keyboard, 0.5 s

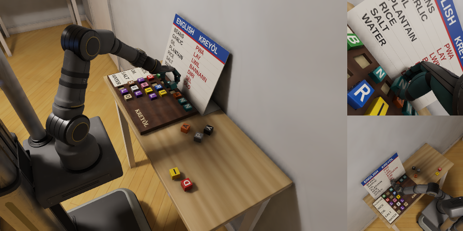R -7 682 924, 28 96 -8, 86 -22 45, 26, tips 13 20 105, 17 58 105, 3 59 105. Base. Camera 755, 0 69 72, 100 0 0

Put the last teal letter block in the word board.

> f11 w3 x14
